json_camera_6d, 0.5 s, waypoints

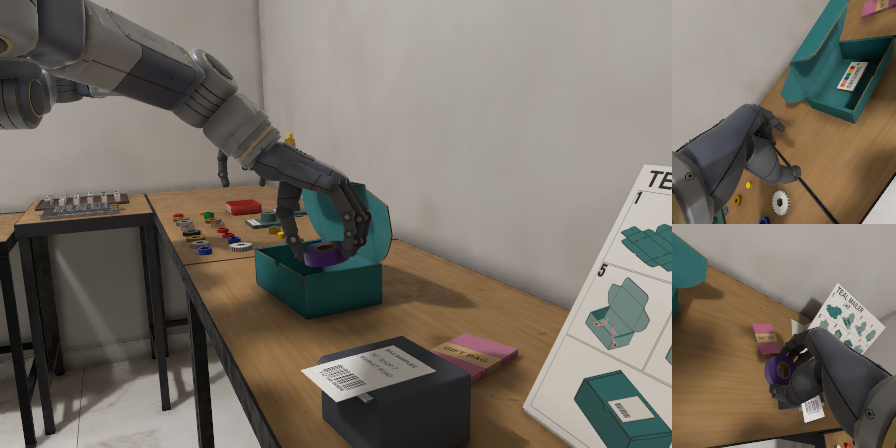R -14 27 709, 14 97 22, 99 -14 1, 46, tips 15 18 124, 21 79 125, 4 79 125, -12 73 122, -28 75 109. L -197 -93 1230, 3 98 18, -100 2 5, 42, tips 15 -8 124, 15 -85 125, 6 -43 74, -10 -40 66, -21 -39 60. Base. Camera 1095, -3 -98 -20
{"right": {"position": [-0.014, 0.027, 0.709], "rotation": [-0.037, -0.214, 0.976, 0.990, -0.144, 0.006], "gripper": 0.046, "thumb": [0.015, 0.018, 0.124], "index": [0.021, 0.079, 0.125], "middle": [0.004, 0.079, 0.125], "ring": [-0.012, 0.073, 0.122], "little": [-0.028, 0.075, 0.109]}, "left": {"position": [-0.197, -0.093, 1.230], "rotation": [-0.041, 0.186, -0.982, -0.999, 0.023, 0.046], "gripper": 0.042, "thumb": [0.015, -0.008, 0.124], "index": [0.015, -0.085, 0.125], "middle": [0.006, -0.043, 0.074], "ring": [-0.010, -0.040, 0.066], "little": [-0.021, -0.039, 0.060]}, "base": [0.000, 0.000, 0.000]}

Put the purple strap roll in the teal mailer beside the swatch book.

{"right": {"position": [-0.090, -0.002, 0.884], "rotation": [-0.265, -0.198, 0.944, 0.946, -0.243, 0.215], "gripper": 0.031, "thumb": [0.016, 0.037, 0.120], "index": [0.021, 0.066, 0.123], "middle": [0.004, 0.070, 0.124], "ring": [-0.012, 0.073, 0.122], "little": [-0.028, 0.075, 0.110]}, "left": {"position": [-0.196, -0.092, 1.230], "rotation": [-0.045, 0.189, -0.981, -0.999, 0.022, 0.050], "gripper": 0.042, "thumb": [0.015, -0.008, 0.124], "index": [0.015, -0.085, 0.125], "middle": [0.006, -0.043, 0.073], "ring": [-0.010, -0.040, 0.066], "little": [-0.021, -0.039, 0.060]}, "base": [0.000, 0.000, 0.000]}
